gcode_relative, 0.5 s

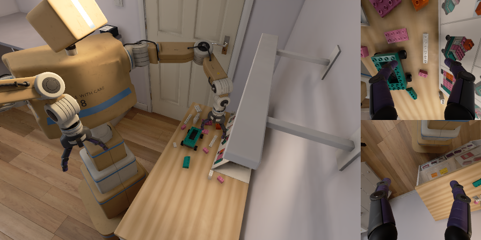R 283 -122 1043, 0 0 -100, 0 100 0, 126, tips 0 -74 146, 0 74 147. L 379 489 859, -1 -1 -100, 93 37 -1, 103, tips 0 60 146, 0 -60 147. Base. Camera 811 -146 1660, -53 48 -70, 63 77 5

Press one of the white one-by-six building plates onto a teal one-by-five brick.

T2 G91 G1 X9.3 Y9.2 Z-23.7 A0.2 B-0.4 C-1.0 S72.2
T2 M100 (thumb) 0.0 -10.0 0.0
T2 M100 (index) 0.0 16.5 -7.6
